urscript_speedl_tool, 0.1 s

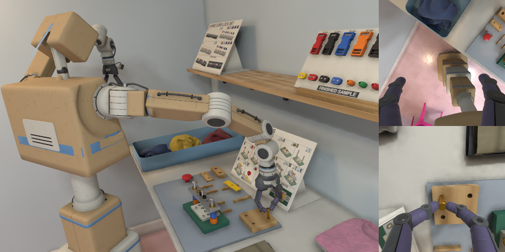R 229 659 963, 0 100 0, -97 0 -24, 11, tips 0 -13 145, 0 14 146. L -403 260 1460, 0 100 0, 84 0 -55, 126, tips 0 75 146, 0 -74 147. Base. Camera 1497, -3 30 95, 99 10 0

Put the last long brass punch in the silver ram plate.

speedl(in_tool([-0.038, 0.076, -0.103, 0.00, 0.00, 0.00]), a=5) # right
rq_move(255) # right
set_thumb([0.000, 0.000, 0.000]) # right
set_index([0.000, 0.000, 0.000]) # right
speedl(in_tool([0.000, 0.000, 0.000, 0.00, 0.00, 0.00]), a=5) # left
rq_move(0) # left
set_thumb([0.000, 0.000, 0.000]) # left
set_index([0.000, 0.000, 0.000]) # left
set_base([0.000, 0.000, 0.00])
